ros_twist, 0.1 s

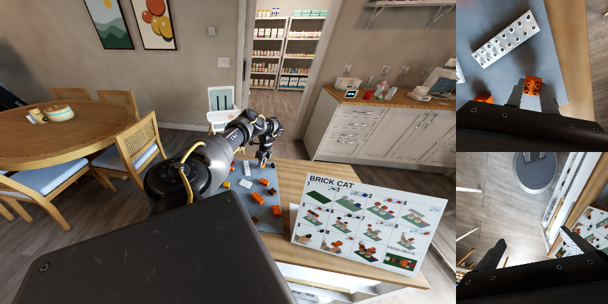R 365 -130 369, 0 0 -100, 0 100 0, 110. L 545 631 38, 0 0 -100, 91 41 0, 31. Base. Head 67 39. Camera 85 79 691, 30 72 -63, 92 -39 0

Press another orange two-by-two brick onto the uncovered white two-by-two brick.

right_twist: {linear: {x: 0.000, y: 0.000, z: 0.000}, angular: {x: 0.00, y: 0.00, z: 0.00}}
right_gripper: {position: 0.110}
left_twist: {linear: {x: -0.201, y: 0.069, z: 0.046}, angular: {x: -0.02, y: 0.02, z: -0.45}}
left_gripper: {position: 0.000}
cmd_vel: {linear: {x: 0.000, y: 0.000}, angular: {z: 0.00}}
head: {pan: 0.00, tilt: 0.00}
